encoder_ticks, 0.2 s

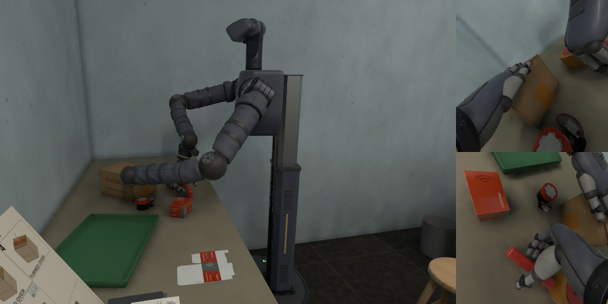R joints 79 -1 -116 99 53 -67 94, 361 104 834, -29 -11 -95, 89 33 -31, 45, tips 15 -14 122, 20 45 120, 5 47 118, -12 48 116, -27 60 109. L joints 36 35 -47 71 117 -58 -87, 542 114 854, 7 -49 -87, -11 86 -49, 30, tips 56 -104 74, 27 -144 96, 4 -153 102, -18 -145 98, -40 -122 85. Torso joints 751. Base. Camera 281 1345 1320, -9 -97 -25, -100 9 1
2946,2035,727,3175,2655,1290,3115,45,15,-14,122,20,45,120,5,47,118,-12,48,116,-27,60,109,2458,2449,1512,2856,3384,1382,1057,30,56,-104,74,27,-144,96,4,-153,102,-18,-145,98,-40,-122,85,751,0,0,2048

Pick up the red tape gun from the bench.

2924,2031,714,3152,2636,1304,3113,45,15,-14,122,20,45,120,5,47,118,-12,48,117,-27,61,110,2465,2447,1499,2849,3368,1384,1071,26,55,-104,74,27,-140,100,5,-149,106,-18,-140,102,-39,-120,87,750,0,0,2048
